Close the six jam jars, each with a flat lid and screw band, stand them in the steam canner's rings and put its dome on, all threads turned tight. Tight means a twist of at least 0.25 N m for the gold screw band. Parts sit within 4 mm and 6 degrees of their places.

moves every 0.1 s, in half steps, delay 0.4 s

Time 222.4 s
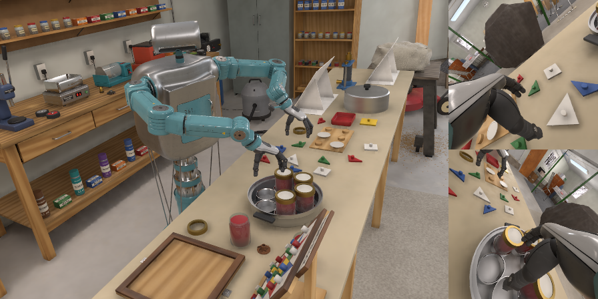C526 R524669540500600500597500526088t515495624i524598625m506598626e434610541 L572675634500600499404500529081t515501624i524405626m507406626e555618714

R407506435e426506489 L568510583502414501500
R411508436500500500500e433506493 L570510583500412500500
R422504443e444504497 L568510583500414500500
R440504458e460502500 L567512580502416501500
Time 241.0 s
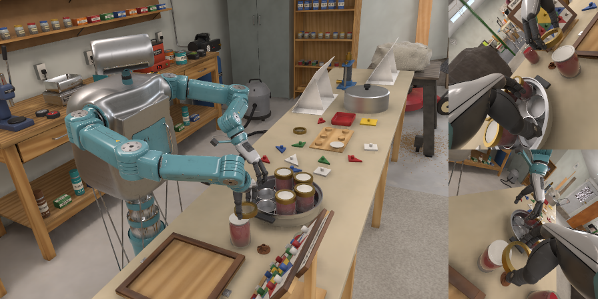C526 R503666481499600500546500589066t515506624i524586625m506587625e426612470 L510671535500600499428500569076t515499624i524408626m507407625e502621623

L523504579e480482576
L516502555
L508502528
L503500509
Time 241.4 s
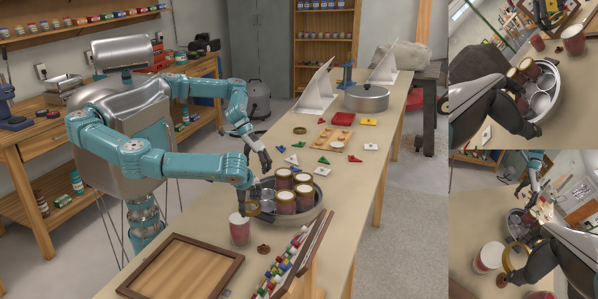C526 R505665482500600500548500587066t515506624i524586625m506587625e427612472 L516672558500600500428500569076t515499624i524408626m507407625e500620646

hold
hold
hold
R487512506
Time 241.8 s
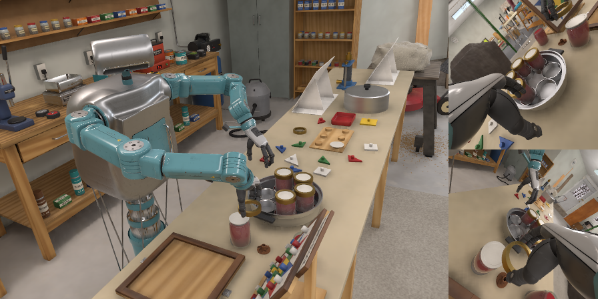C526 R505665481500600500548500587066t515506624i524586625m506587625e427612471 L519672568500600500428500569076t515499624i524408626m507407625e497618658

R475524513
R464530516
R465528518e464508468
R472526516e471506478
R482522511e483508488
R490520505e491510495
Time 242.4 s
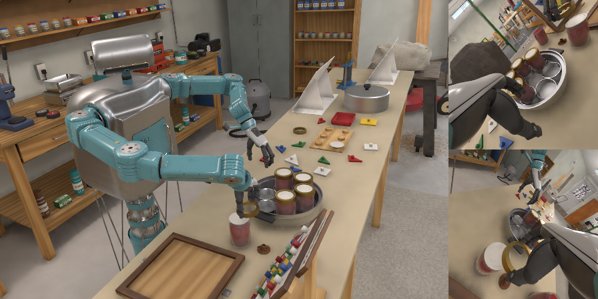C526 R502668483500600500548500588066t515506624i524586625m506587625e424613468 L519672568499600500428500569076t515499624i524408626m507407625e497618658

R495520503e496508499
R497518501
R498516499
hold
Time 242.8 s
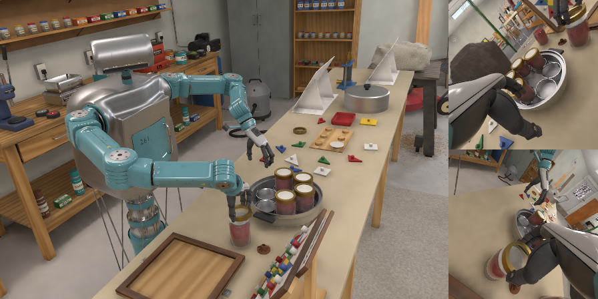C526 R497673486500600500548500587066t515506624i524586625m506587625e418615463 L519672568500600500428500569076t515499624i524408626m507407625e497617658

hold
R502500501
hold
hold
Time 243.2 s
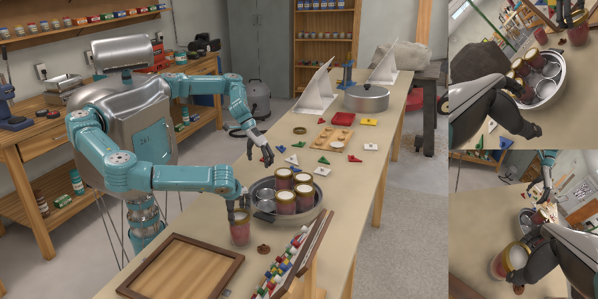C526 R496677486500600500548500588066t515506624i524586625m506587625e418617463 L519672568499600500428500569076t515499624i524408626m507407625e497617658

hold
Rt502536494m500483498
R500504500
R500506500
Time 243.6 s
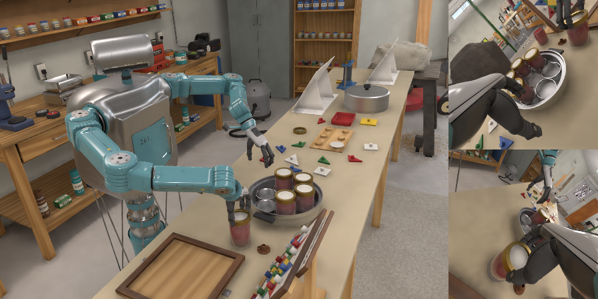C526 R496677486500600500548500588065t516506624i524586625m506587625e418617464 L519672568499600500428500569076t515499624i524408626m507407625e497617658

R500508500
R500510500500504500500
R500510500500524500500
R500508500499548502500
R501508498499574502500
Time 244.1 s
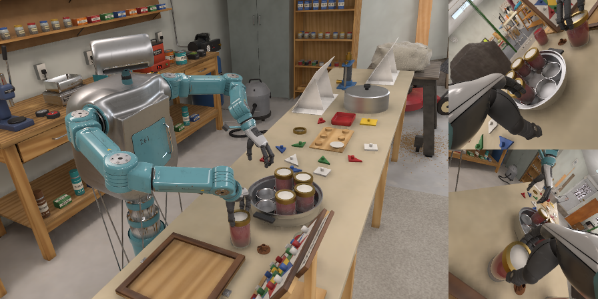C526 R496678486500600500548500588065t516506624i524586625m506587626e418617464 L519672568500600500428500569076t515499624i524408626m507407625e497617658

R501508498500592500500
R497510495495592496500
R495510496490586497500
R496510499497596501500
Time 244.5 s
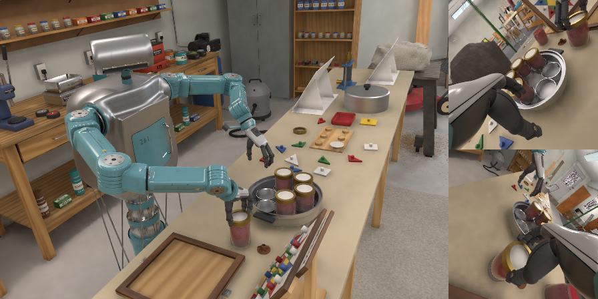C526 R496678486500600500567501574065t516506624i524586625m506587626e414617461 L519672568500600500428500569076t515499624i524408626m507407625e497617658

R500508500508614502500
R500510500509618499500
R500510500503612499500
R500510500499604502500
